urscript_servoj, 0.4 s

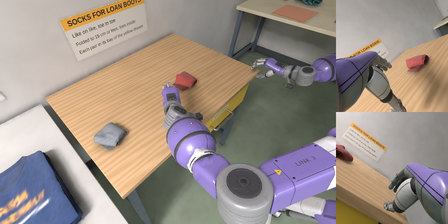R joints 33 73 -43 136 -38 -56 98, 476 -245 867, 68 1 -73, 73 1 68, 32, tips 15 23 125, 21 70 125, 4 71 125, -12 71 121. L joints 113 70 -99 96 147 -12 -63, 610 253 920, 40 -33 -85, -69 50 -52, 96, tips 15 12 123, 21 -105 124, 4 -106 125, -12 -107 122. Torso joints 371. Base. Camera 222 642 1477, 48 -45 -75, -70 -71 -3
servoj([0.5688, 1.2668, -0.7476, 2.3692, -0.6689, -0.9775, 1.7169]) # right
rq_move(169) # right
set_thumb([0.015, 0.023, 0.125]) # right
set_index([0.021, 0.070, 0.125]) # right
set_middle([0.004, 0.071, 0.125]) # right
set_ring([-0.012, 0.071, 0.121]) # right
servoj([1.9758, 1.2277, -1.7318, 1.6675, 2.5695, -0.2138, -1.1064]) # left
rq_move(0) # left
set_thumb([0.015, 0.012, 0.123]) # left
set_index([0.021, -0.105, 0.124]) # left
set_middle([0.004, -0.106, 0.125]) # left
set_ring([-0.012, -0.107, 0.122]) # left
set_torso([0.371])
set_base([0.000, 0.000, 0.0000])

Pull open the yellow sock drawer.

servoj([0.4358, 1.1119, -0.8567, 2.2281, -1.0327, -1.0103, 1.8565]) # right
servoj([2.5134, 0.9711, -2.4154, 1.5367, 2.2295, -0.0889, -0.3292]) # left
set_index([0.021, -0.106, 0.124]) # left
set_torso([0.372])
set_base([0.000, 0.000, 0.0003])
